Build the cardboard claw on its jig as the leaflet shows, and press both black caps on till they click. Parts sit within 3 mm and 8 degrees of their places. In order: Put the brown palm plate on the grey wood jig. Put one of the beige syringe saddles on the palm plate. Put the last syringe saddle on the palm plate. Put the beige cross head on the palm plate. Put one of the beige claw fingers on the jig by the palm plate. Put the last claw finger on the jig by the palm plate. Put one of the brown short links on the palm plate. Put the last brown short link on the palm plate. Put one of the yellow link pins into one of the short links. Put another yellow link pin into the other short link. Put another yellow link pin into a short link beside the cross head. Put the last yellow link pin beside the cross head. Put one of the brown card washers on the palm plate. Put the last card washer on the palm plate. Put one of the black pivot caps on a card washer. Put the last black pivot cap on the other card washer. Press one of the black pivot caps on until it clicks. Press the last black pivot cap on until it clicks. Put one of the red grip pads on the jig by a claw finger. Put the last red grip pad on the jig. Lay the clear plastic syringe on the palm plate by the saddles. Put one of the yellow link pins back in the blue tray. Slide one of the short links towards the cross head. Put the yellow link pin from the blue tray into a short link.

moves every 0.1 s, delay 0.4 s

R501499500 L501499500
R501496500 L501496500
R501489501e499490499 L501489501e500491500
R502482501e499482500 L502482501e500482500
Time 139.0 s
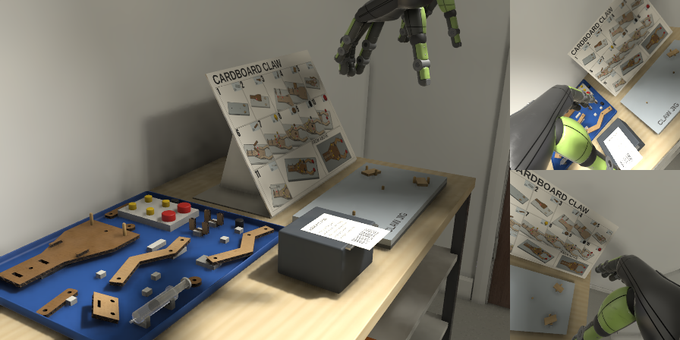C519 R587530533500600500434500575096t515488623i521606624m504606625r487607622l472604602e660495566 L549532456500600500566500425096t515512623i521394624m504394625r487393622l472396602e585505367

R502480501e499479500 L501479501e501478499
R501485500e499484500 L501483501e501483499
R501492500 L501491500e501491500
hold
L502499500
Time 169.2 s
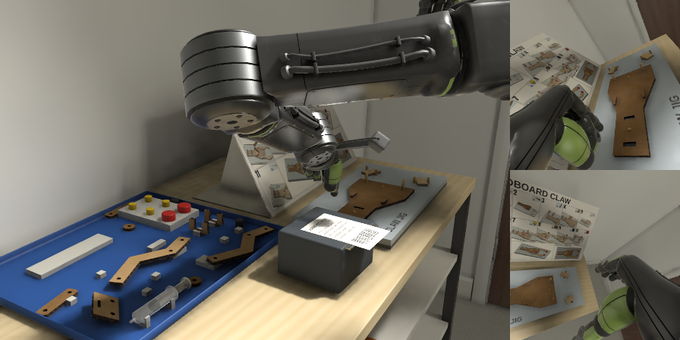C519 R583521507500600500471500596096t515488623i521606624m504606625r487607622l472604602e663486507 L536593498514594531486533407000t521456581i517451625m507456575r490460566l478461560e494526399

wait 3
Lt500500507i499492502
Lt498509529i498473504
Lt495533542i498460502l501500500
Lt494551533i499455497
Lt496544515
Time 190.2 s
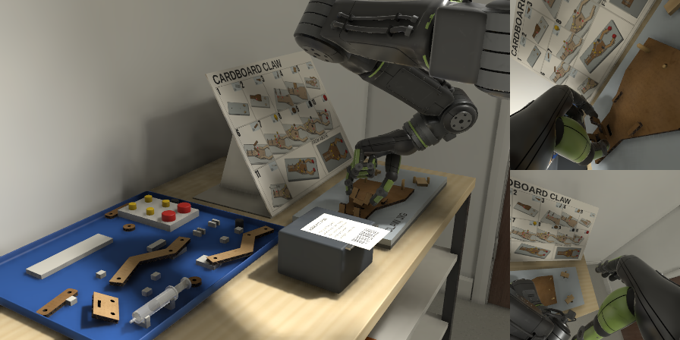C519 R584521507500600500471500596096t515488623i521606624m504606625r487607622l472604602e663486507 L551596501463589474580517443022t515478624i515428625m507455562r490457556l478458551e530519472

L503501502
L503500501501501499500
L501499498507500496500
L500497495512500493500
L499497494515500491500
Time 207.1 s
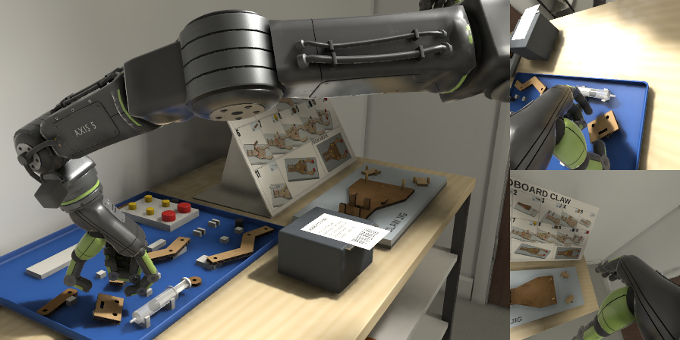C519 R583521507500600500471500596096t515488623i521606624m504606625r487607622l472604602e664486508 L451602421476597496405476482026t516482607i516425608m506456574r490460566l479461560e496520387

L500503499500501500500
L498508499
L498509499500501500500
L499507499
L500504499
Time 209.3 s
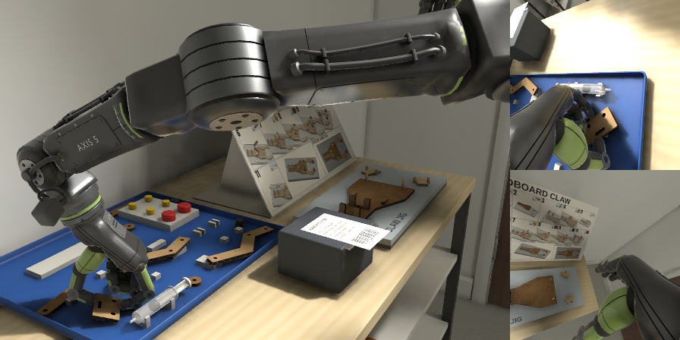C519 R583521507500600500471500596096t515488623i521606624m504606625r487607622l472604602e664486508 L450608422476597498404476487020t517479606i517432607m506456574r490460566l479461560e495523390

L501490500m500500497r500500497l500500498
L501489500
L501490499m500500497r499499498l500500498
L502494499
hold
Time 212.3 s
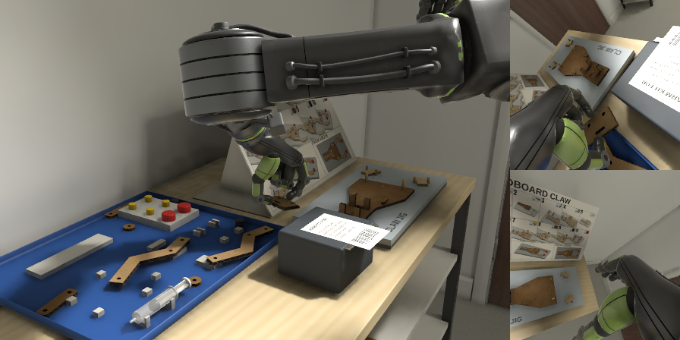C519 R583521507500600500471500596096t515488623i521606624m504606625r487607622l472604602e663486507 L513592479494600499419495441019t517477607i517431608m507455564r490458558l478459552e494525396

L542499533504491498500
L542500532504491497500t498498499i501506498r500499499
L539501530503492498500
L536504527502494499500
L527508521502496499500
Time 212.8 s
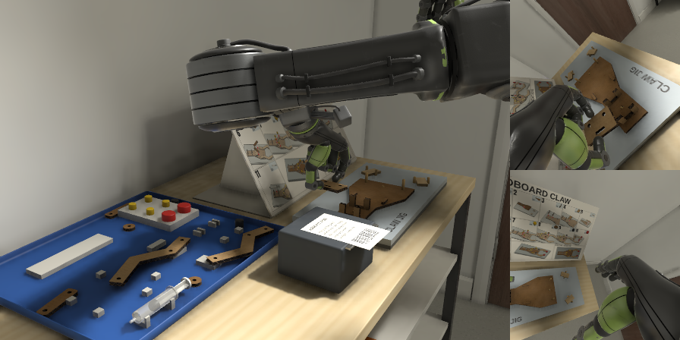C519 R583522507500600500471500596096t515488623i521606624m504606625r487607622l472604602e663486507 L536592499499600504431502428019t517477607i517431608m507455564r490458558l478459552e495531412

L518513513
L510513505
L503511501
L501506499
hold
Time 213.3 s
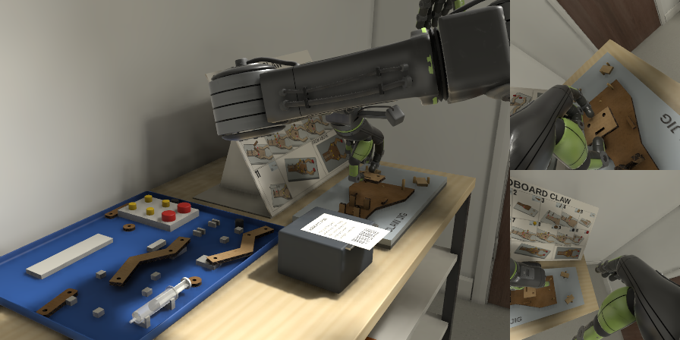C519 R584521507500600500471500596096t515488623i521606624m504606625r487607622l472604602e663486507 L556595515501600508441507420019t516477607i517431608m507455564r490457557l478459552e500539429

hold
hold
L501500499500498501500e500497502
L501502498500496501500
L501503498
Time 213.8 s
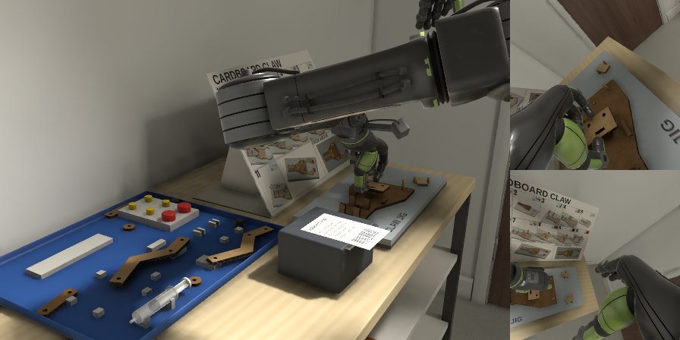C519 R583521507500600500471500596096t515488623i521606624m504606625r487607622l472604602e663486507 L558600516501600509441508420019t516477607i517431608m507455564r490457557l478459552e502542431

L501505498499498500500
L501505499
L501503499
L501503500
L501503500
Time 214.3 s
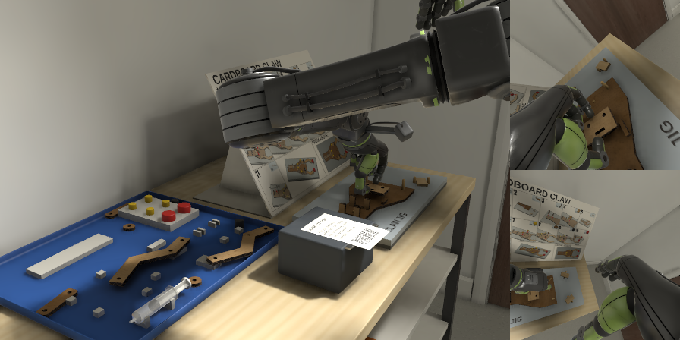C519 R583521507500600500471500596096t515488623i521606624m504606625r487607622l472604602e663486507 L558601516500600509444507417019t516477607i517431608m507455564r490457557l478459552e502541431

L501501499t501498499
hold
L501499499
hold
Lt500499499i501504498
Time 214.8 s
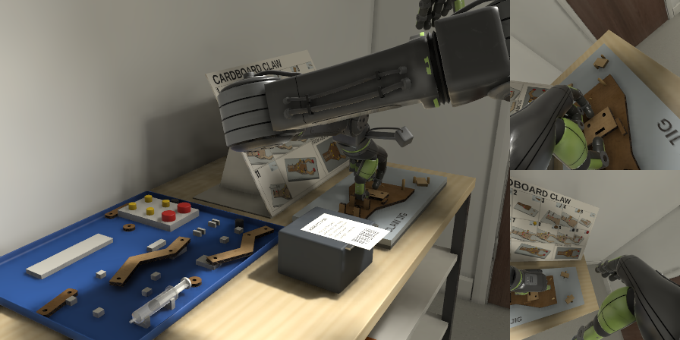C519 R583521507500600500471500596096t515488623i521606624m504606625r487607622l472604602e663486507 L558604516500600508445507417019t516477607i517431608m507455564r490457557l478459552e502543431

Li500501500
Lt500501500i500499500
Lt500504500i500497500
Li500496500
Lt500501500i499496500m500501504r500502503l500501502
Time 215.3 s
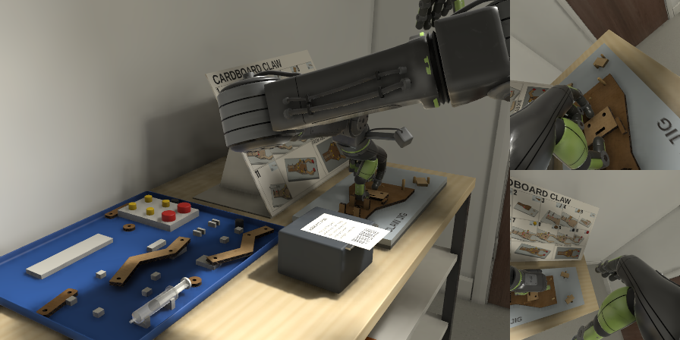C519 R583521507500600500471500596096t515488623i521606624m504606625r487607622l472604602e663486507 L558604516500600508445507417019t517478607i517431608m507455564r490457557l478459552e502543431

L501499500499500501500m500501507r500503504l501503503
L501498499495500504500m500501507r500503504l500501505
L501496498490500507500i500500499m500500505r500500505l500500504
L501496497487500508500t500500499m500500503
L501497494487500508500r500499503l500500502
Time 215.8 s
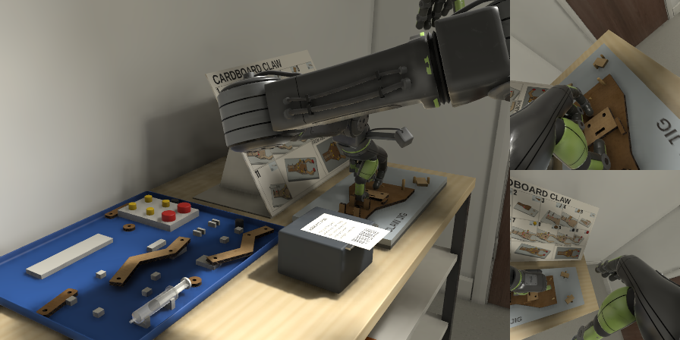C519 R584521507500600500471500596096t515488623i521606624m504606625r487607622l472604602e663486507 L558604516500600508445506417024t517481607i517427608m507456567r490459559l478460553e502543431

L500498492492500505500m500500501r500500502
L499499491
L499499492l501500501
hold
L501499499
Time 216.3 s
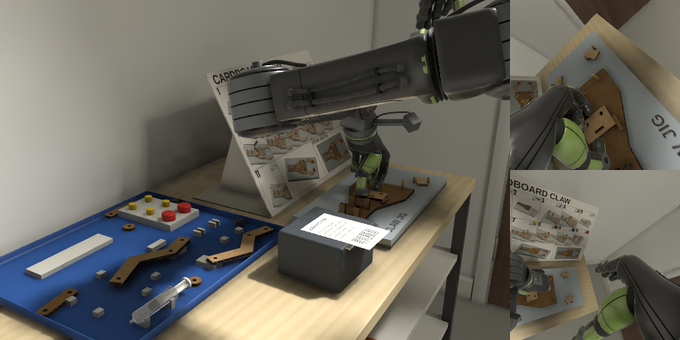C519 R584522508500600500471500596096t515488623i521606624m504606625r487607622l472604602e663486507 L557603513488599489446484418023t517480606i517427607m506456573r490460565l478461558e505540439

hold
hold
hold
hold
L502499500
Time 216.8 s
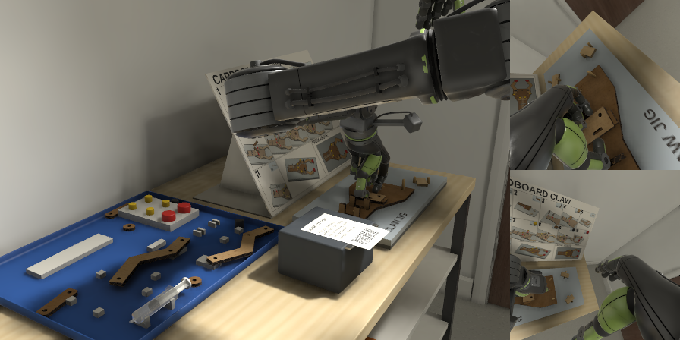C519 R583521507500600500471500596096t515488623i521606624m504606625r487607622l472604602e663486507 L556603511487598488446483418023t517480606i517427607m506456574r490460566l479461559e504540438

L503498501
L503496502
L502493501
L501489500
L500486499
L498483498
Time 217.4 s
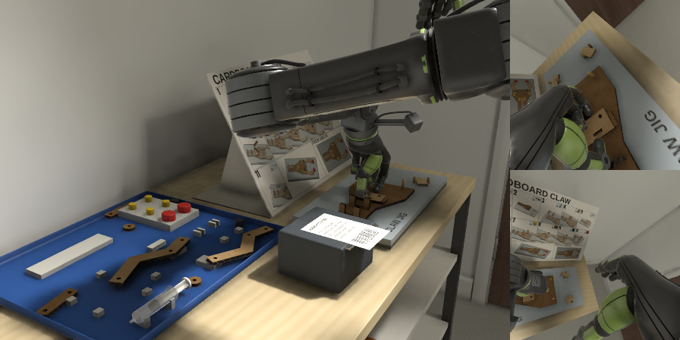C519 R583521507500600500471500596096t515488623i521606624m504606625r487607622l472604602e663486507 L557603511487598488446483418023t517480606i517427607m506456574r490460566l479461559e504540438

L492482495500499501500
L480485488501496500500
L468491480501492499500
L460496475501488499500
L457498474502486499500
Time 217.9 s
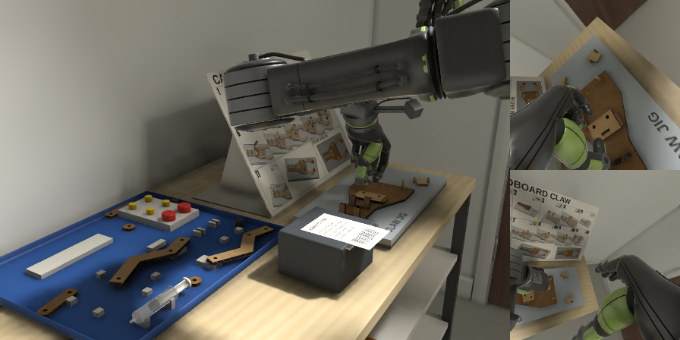C519 R584521507500600500471500596096t515488623i521606624m504606625r487607622l472604602e663486507 L556596511487598488446483418023t517480606i517427607m506456574r490460566l479461559e503538438

L456499473502485498500
L456499473502485499500
L457499473502485499500
L456499474502485499500
L456499474502485499500
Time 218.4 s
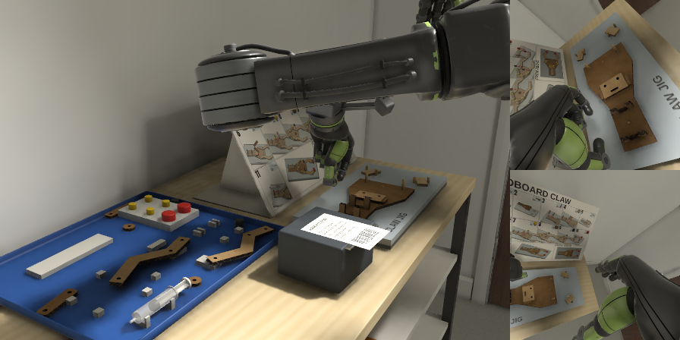C519 R583521507500600500471500596096t515488623i521606624m504606625r487607622l472604602e663486507 L536593500492599489463487408023t517480606i517426607m506456574r490460566l479461559e496533419

L456499473502484499500
L455498473502484500500
L456498473502485500500
L456499473502485500500
L456499473502485500500
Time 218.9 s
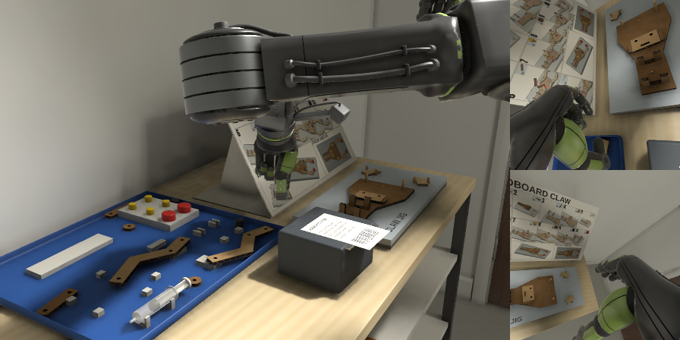C519 R583521507500600500471500596096t515488623i521606624m504606625r487607622l472604602e663486507 L511593485497600492491492401023t517480606i517426607m506456574r490460566l479461559e494524396

L456499473502485500500e506490481
L456498473503484501500e507492482
L456498474503484501500e506494485
L457500473502485500500
L460504476501488501500
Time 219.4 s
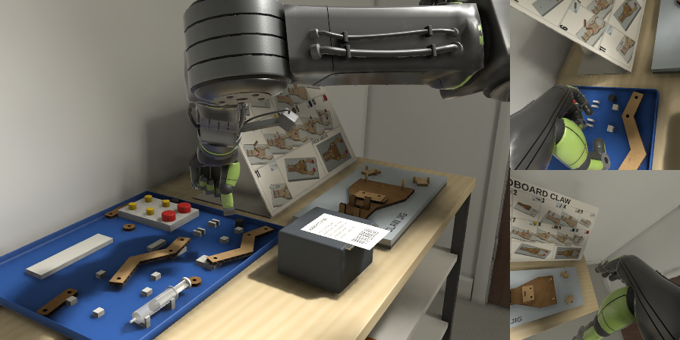C519 R583521507500600500471500596096t515488623i521606624m504606625r487607622l472604602e664486507 L485593471500600496521496402023t517480606i517426607m506456574r490460566l479461559e497515381

L467511479501492501500
L481518487
L494521495500499500500
L501514499
hold
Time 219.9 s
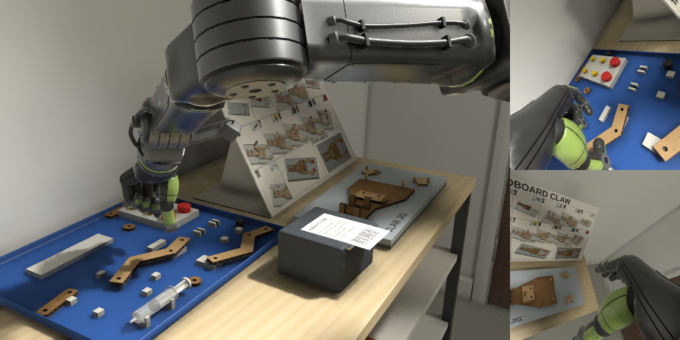C519 R583521507500600500471500596096t515488623i521606624m504606625r487607622l472604602e664486507 L461595457501600500546500411023t517480606i517426607m506456574r490460566l479461559e500512374

hold
hold
L501505499500499501500t500497500i500503500
L501511498t500499500i500502500r500500499l500500499
L502511498t500497500i500503500r499500500l500501500
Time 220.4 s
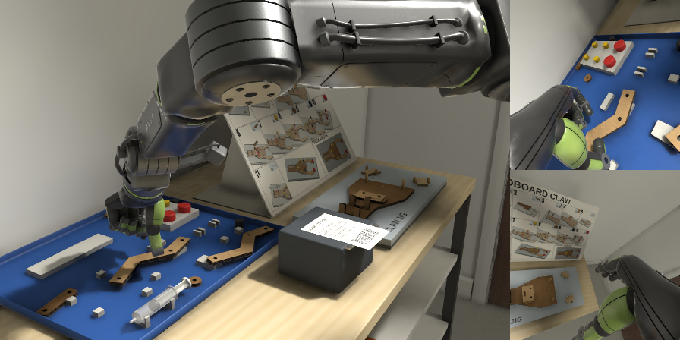C519 R583522507500600500471500596096t515488623i521606624m504606625r487607622l472604602e664486508 L458602455501600501548500412023t517480606i517426607m506456574r490460566l479461559e499514377

L502508499l500501500
L502505500r500500501l500500501
L502502500t500499500i500502500r501500500l500499500
Lt500501500i500500501
L501499499t500500501i500499500
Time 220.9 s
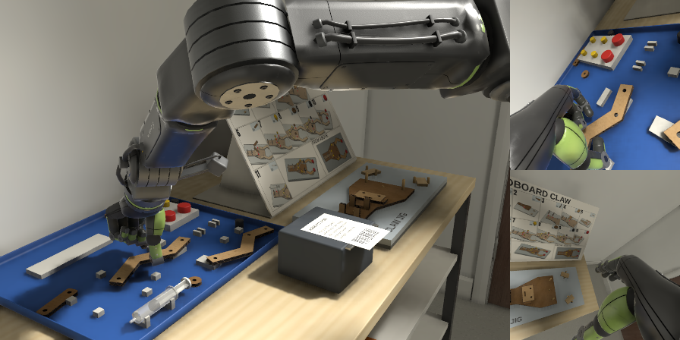C519 R583521507500600500471500596096t515488623i521606624m504606625r487607622l472604602e664486507 L458607455500600500548500412020t517478606i517429607m506456574r490460566l479461559e498515378

Li500499500
hold
Lt501495499i501505500
Lt501495499
Li501505500
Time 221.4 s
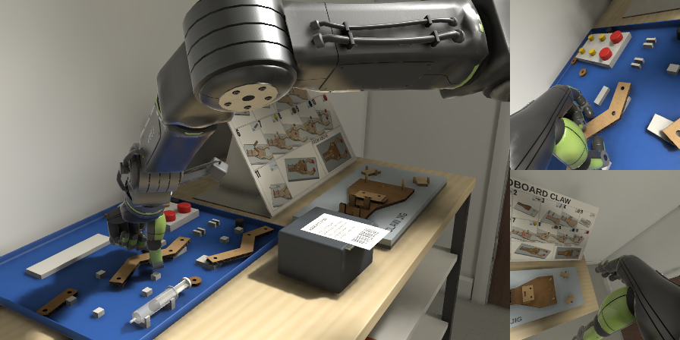C519 R583521507500600500471500596096t515488623i521606624m504606625r487607622l472604602e664486507 L458608455500600501548500412018t517477607i517430608m506456574r491460566l479460559e498516379

Li500505500
Lt500499500i500505500
Lt500498500i500505500
Lt500501500i500501500
L502499500t500498499i500502498m500500499r499500499l500500499
L502499500i501503498m500500497r500500497l500500497
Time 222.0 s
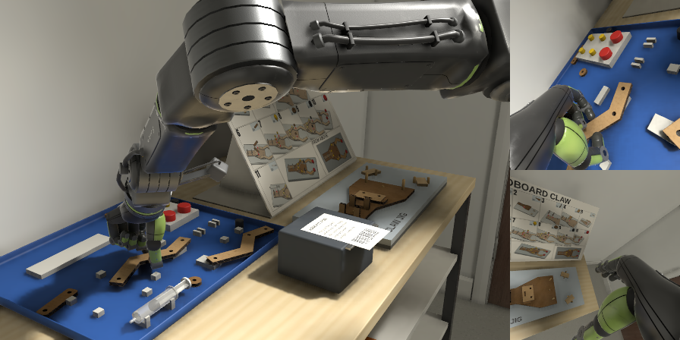C519 R583521507500600500471500596096t515488623i521606624m504606625r487607622l472604602e664486508 L458608455500600501548500412010t518471606i518436608m506456574r491460566l479460559e498516379

L502497500t501496499i501504499r500500497
L502494500t500497499i501505499m500500497r500500497
L501492500m500500497r500500497l501499498
L502490500m500500497r500500497l501499498
L502489500m500500497r500500497l501499498
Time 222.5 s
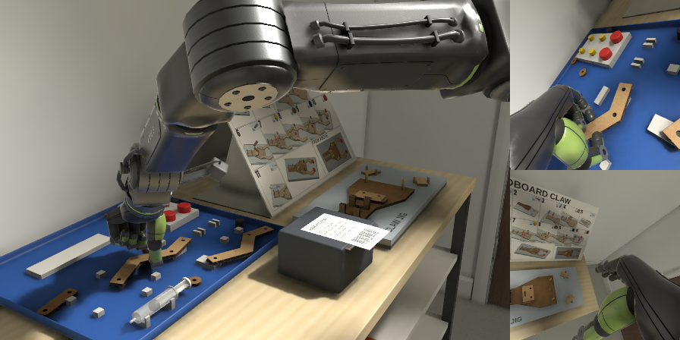C519 R583521507500600500471500596096t515488623i521606624m504606625r487607622l472604602e664486507 L458608455500600500548500412009t518471606i518438608m507456572r490460564l478460557e498516379

L502490500m500500497r500499498l500500498
hold
L501497499i501505497m500499498r499499499l500499498
hold
Lr500499499
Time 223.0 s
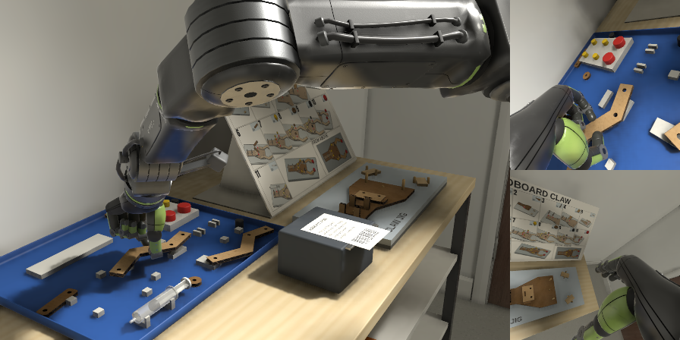C519 R583521507500600500471500596096t515488623i521606624m504606625r487607622l472604602e664486507 L458604455500600501548500412008t518470607i518438609m507456567r490460560l479459554e498514378

L502496500t500496497i501506497
L502486500t500495497i501507497m500500499r500499499
L502475500500501501500r500499498l500500499
L505468502499507501500m500500498
L509466504499513500500i501507496
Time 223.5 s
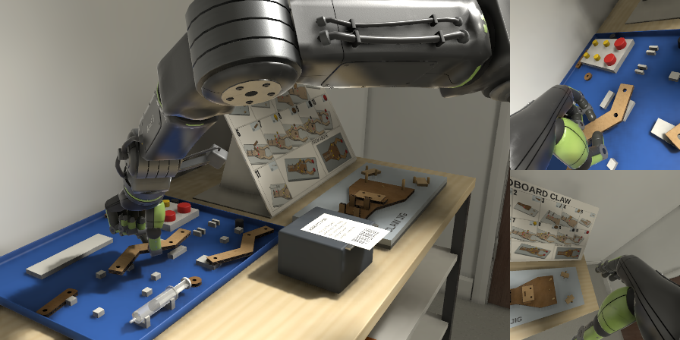C519 R583521507500600500471500596096t515488623i521606624m504606625r487607622l472604602e664486507 L458603455500600501548500412009t518470607i518438608m507455565r490459558l479458552e499514377

L516473509500516499500r499499499
L521483513500517500500
L525490515500518500500
L527494515500518499500
L528497515500518499500
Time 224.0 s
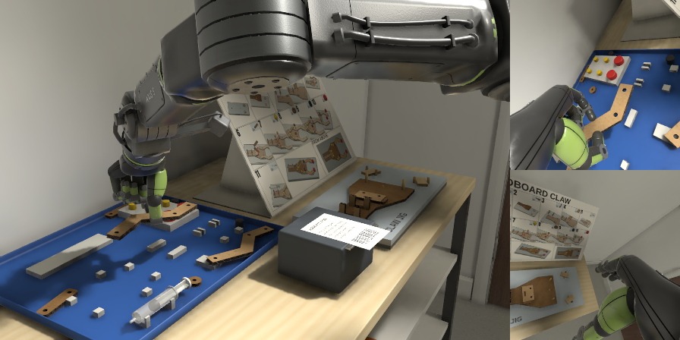C519 R584521507500600500471500596096t515488623i521606624m504606625r487607622l472604602e664486507 L460589456500600500536500407009t518470607i518438608m507455563r490458556l478458551e501511373

L528498515500518500500
L528499515500518500500
L527499515500518499500
L527499516500518499500
L527499515500518500500
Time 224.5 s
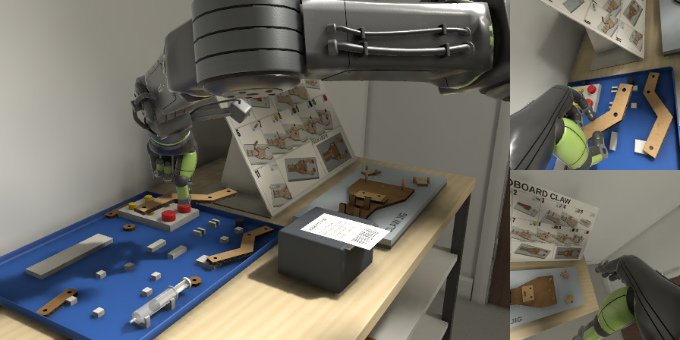C519 R583521507500600500471500596096t515488623i521606624m504606625r487607622l472604602e664486507 L474586464500600500502500400009t518470607i518438608m507455563r489457556l478458551e500513374

L528498515500518500500
L528498515499518499500
L528499515499518499500
L527499515500518500500
L527499515500518500500
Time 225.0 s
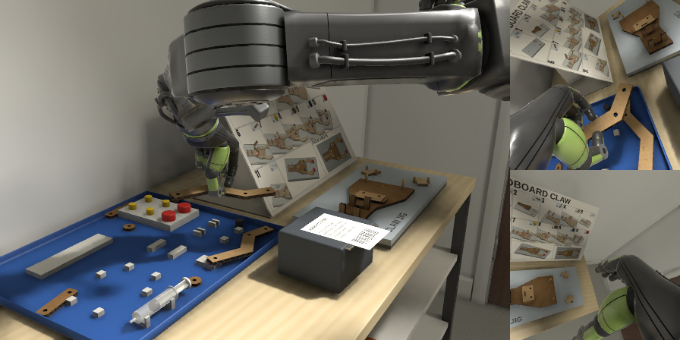C519 R583521507500600500471500596096t515488623i521606624m504606625r487607622l472604602e664486507 L489586473500600499467499405009t518470607i518438608m507455563r489457556l478458551e497516381

L527499515500518500500
L527499515500518500500
L528499516499517500500e497506528
L528499516499517500500
L527498515500518500500
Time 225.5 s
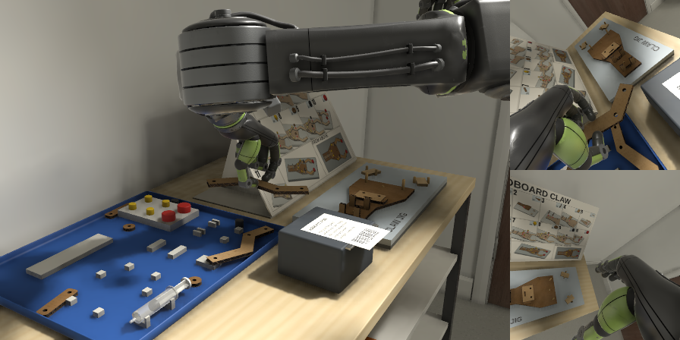C519 R583521507500600500471500596096t515488623i521606624m504606625r487607622l472604602e664486507 L504586482500600498437499423009t518470607i518438608m507455563r489457556l478458551e495521392

L527499514500518499500
L528498515500518500500
L528498515500518500500
L528499515499518500500
L528499515499518500500
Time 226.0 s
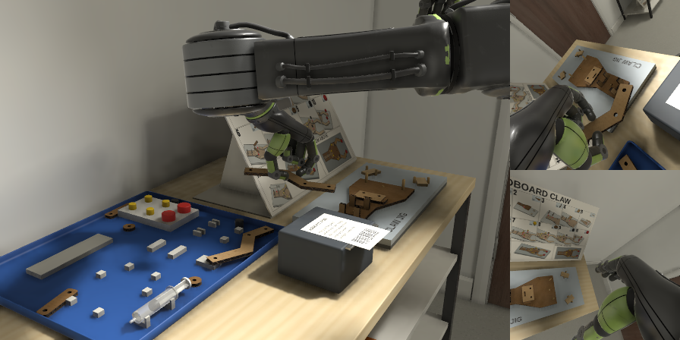C519 R584521507500600500471500596096t515488623i521606624m504606625r487607622l472604602e663486507 L519586490499600497414498449009t518470607i518438608m507455563r489457556l478458551e494525407

L528499515500518500500e509503534
L527499515500518501500
L527499515500518501500
L528499514499518500500
L528499515499518500500
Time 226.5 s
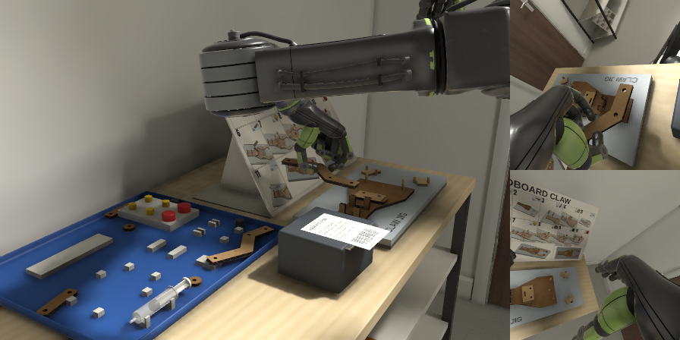C519 R583521507500600500471500596096t515488623i521606624m504606625r487607622l472604602e663486507 L533586499499600497402498482009t518470607i518438608m507455563r489457556l478458551e497529425

L528499515500518500500
L528499515500518501500
L527499515500518501500e525499534
L527499514500518501500e527497534
L528498514500518500500
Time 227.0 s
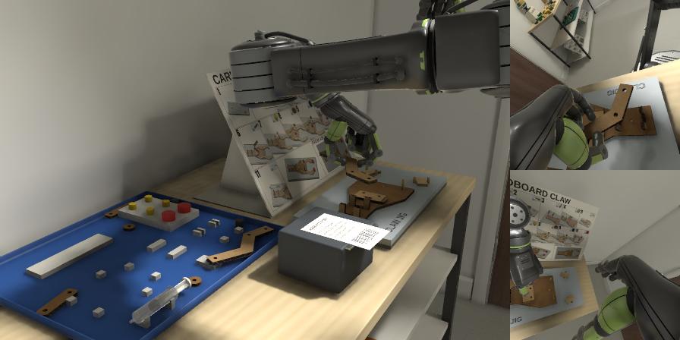C519 R583521507500600500471500596096t515488623i521606624m504606625r487607622l472604602e663486507 L548586507497600496401498517009t518470607i518438608m507455563r489457556l478458551e505531444

L528499514500518500500
L528499515500518501500
L528499515500518501500
L527499515500518501500
L527501515500517501500
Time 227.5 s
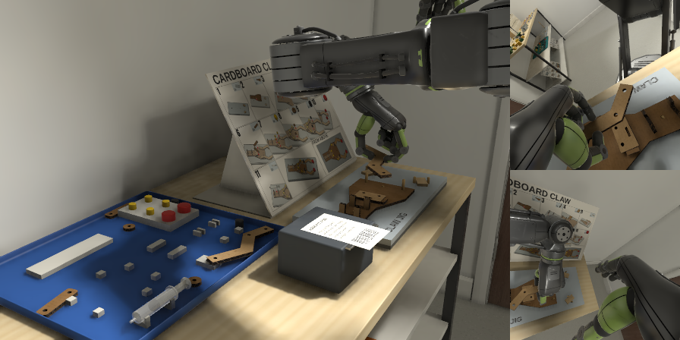C519 R584522507500600500471500596096t515488623i521606624m504606625r487607622l472604602e663486507 L563586516495600497413497550009t518470607i518438608m507455563r489457556l478458551e519532462

L529505515500517501500
L528509514500516501500
L520515509500510501500
L511521504500504501500
L503519501
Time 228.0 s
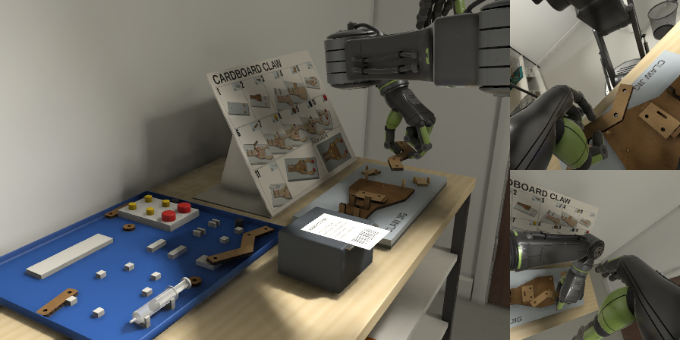C519 R584521507500600500471500596096t515488623i521606624m504606625r487607622l472604602e663486507 L578586525493600498435497576009t518470607i518438608m507455563r489457556l478458551e541531477

L500513499501500500500
L499506498
hold
hold
hold
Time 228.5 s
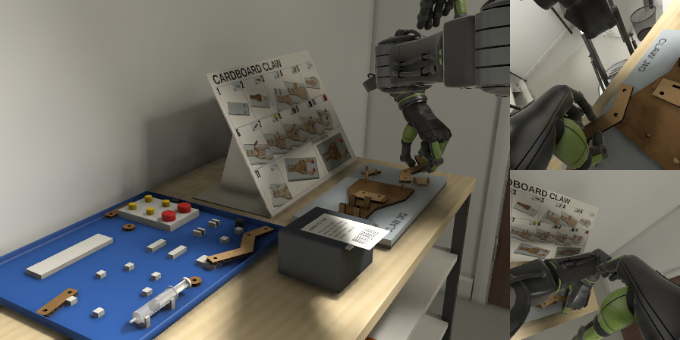C519 R584521507500600500471500596096t515488623i521606624m504606625r487607622l472604602e663486507 L585596529492600498445497584009t518470607i518438608m507455563r489457556l478458551e562534482

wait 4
L501499498500501502500
L501500498500502504500
L502501498500502504500
L501501498
L500503498
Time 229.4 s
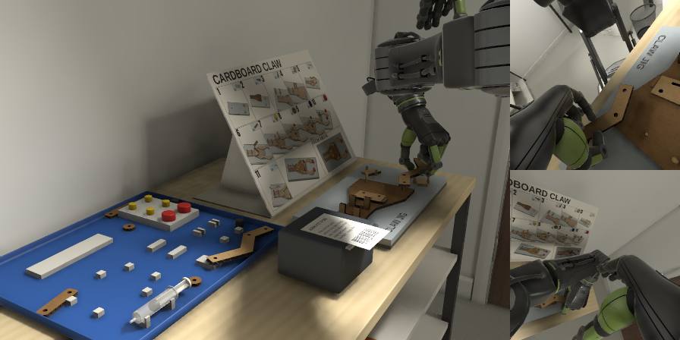C519 R584521507500600500471500596096t515488623i521606624m504606625r487607622l472604602e663486507 L585597529492600499445497584009t518470607i518438608m507455563r489457556l478458551e562535482

L500505498
L500506498
L500506498
L501504497
hold
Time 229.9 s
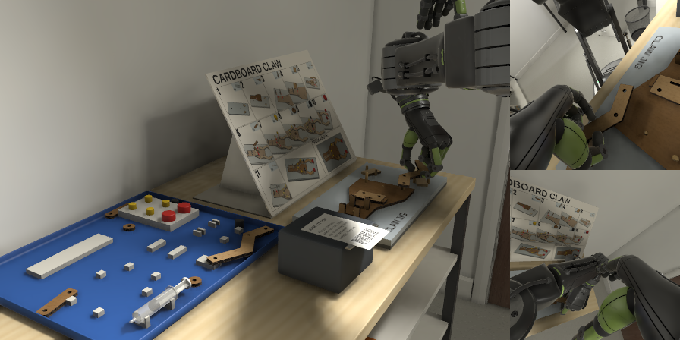C519 R584521507500600500471500596096t515488623i521606624m504606625r487607622l472604602e663486507 L585598529488599499447494585009t518470607i518438608m507455563r489457556l478458551e566535482

L500499498
hold
hold
hold
L500499498
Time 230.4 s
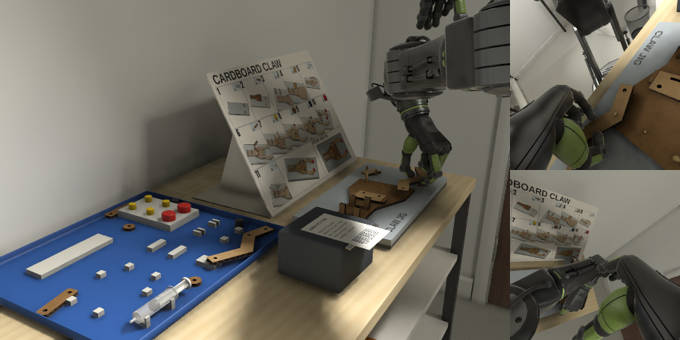C519 R584521507500600500471500596096t515488623i521606624m504606625r487607622l472604602e663486507 L585601529488599499448494585009t518470607i518438608m507455563r489457556l478458551e567537482

L500501498
L500503498
L500503498
L501503498
L501502498
L500501498
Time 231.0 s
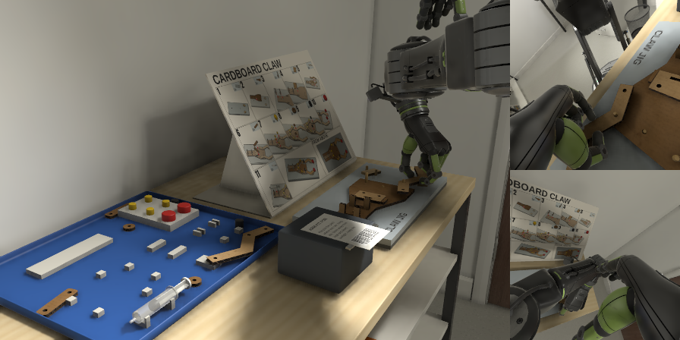C519 R584521507500600500471500596096t515488623i521606624m504606625r487607622l472604602e663486507 L585601529488599499447494585009t518470607i518438608m507455563r489457556l478458551e568537482

L500500497
hold
hold
hold
Lt499497498i500503499
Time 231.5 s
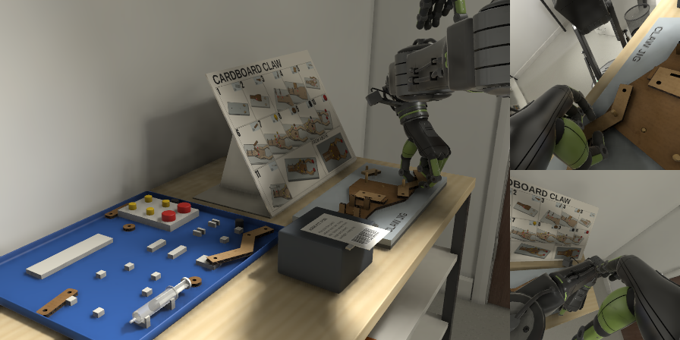C519 R584521507500600500471500596096t515488623i521606624m504606625r487607622l472604602e663486507 L585603529488599499447494585009t518470607i518438608m507455563r489457556l478458551e571538482

Lt499500500i500501500
Lt500502500i500498500
Lt500505501i500496500
Lt499508501i499491500m500501503r500501502l500501501
L500499498t499505500i499493500m500501506r501503503l500500503
Lt499502499i499496500m500500507r500501505l500501503
Lt500499499m500500506r500501503l501502506
L501497498m500500505r500500506
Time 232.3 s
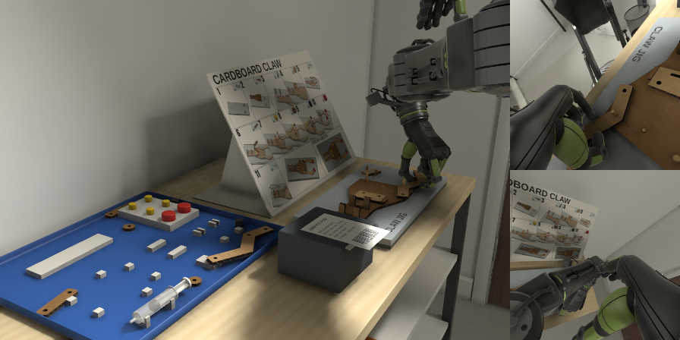C519 R584521507500600500471500596096t515488623i521606624m504606625r487607622l472604602e663486507 L585604529488599499447494585012t518472607i518436608m507455563r489457556l478458551e570538482

L501496498m500500504r500501505
L500492498r500500504l500500502
L499488498r500500502
L499483498
L500478497e487488503
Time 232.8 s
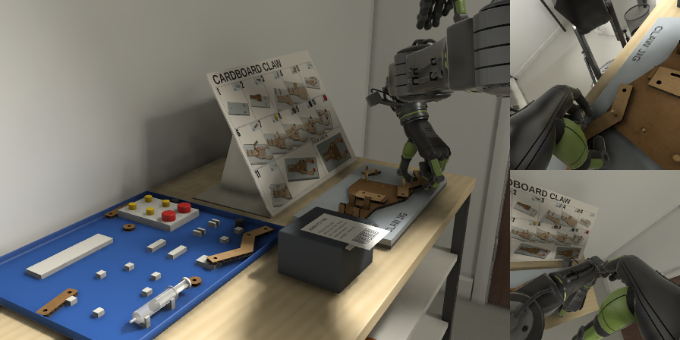C519 R584521507500600500471500596096t515488623i521606624m504606625r487607622l472604602e663486507 L586604529488599499447494585019t517477607i517429608m507456572r490459562l478461557e571538482

L500475497
L500474498
L500480498
L500490498
hold
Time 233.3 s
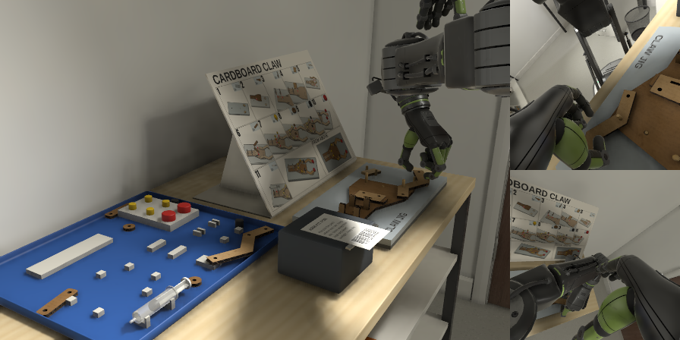C519 R584521507500600500471500596096t515488623i521606624m504606625r487607622l472604602e663486507 L586596529487599499448494585019t517476607i517429608m507456574r490460566l478461559e564534482

hold
hold
Lt500502504i499497506
Lt501511513i498486514
Lt502524517i498474516
